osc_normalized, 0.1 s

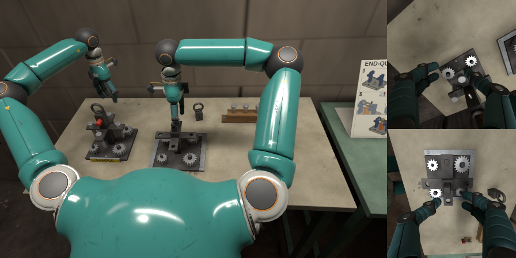R 412 -3 1035, 3 1 -100, 100 2 3, 38, tips 0 -28 145, 12 27 147, -12 27 147. L 558 292 1016, 0 0 -100, -58 -81 0, 48, tips 0 33 145, 12 -32 147, -12 -32 147. Base. Camera -199 -137 1571, 71 10 -70, 7 -100 -7

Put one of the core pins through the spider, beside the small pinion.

[0.064, -0.124, -0.006, -0.001, -0.010, 0.081, 0.39, 0.000, 0.000, 0.000, 0.000, 0.000, 0.000, 0.000, 0.000, 0.000, 0.000, 0.000, 0.000, 0.000, 0.000, 0.000, 0.22, 0.000, 0.000, 0.000, 0.000, 0.000, 0.000, 0.000, 0.000, 0.000, 0.000, 0.000, 0.000]
